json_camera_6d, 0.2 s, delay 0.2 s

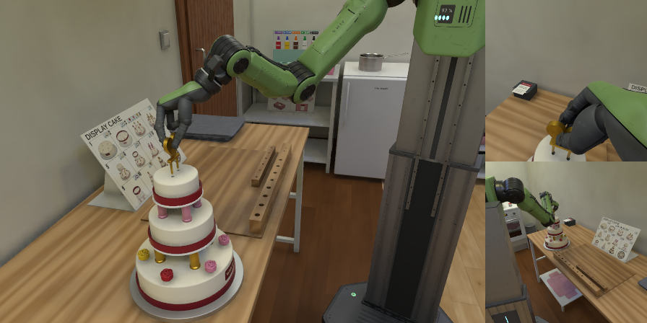R -153 -41 774, -12 99 3, -96 -13 24, 3, tips 16 37 124, 24 54 126, 7 55 125, -10 43 56. Base. Camera 676, -3 -90 -44
{"arm": {"position": [-0.153, -0.041, 0.774], "rotation": [-0.242, -0.006, -0.970, -0.962, -0.126, 0.240], "gripper": 0.003, "thumb": [0.016, 0.037, 0.124], "index": [0.024, 0.054, 0.126], "middle": [0.007, 0.055, 0.125], "ring": [-0.010, 0.043, 0.056]}, "base": [0.000, 0.000, 0.000]}

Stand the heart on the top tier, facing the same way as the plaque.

{"arm": {"position": [-0.154, -0.037, 0.779], "rotation": [-0.242, -0.005, -0.970, -0.962, -0.126, 0.240], "gripper": 0.000, "thumb": [0.019, 0.055, 0.117], "index": [0.022, 0.045, 0.122], "middle": [0.005, 0.047, 0.122], "ring": [-0.010, 0.043, 0.055]}, "base": [0.000, 0.000, 0.000]}
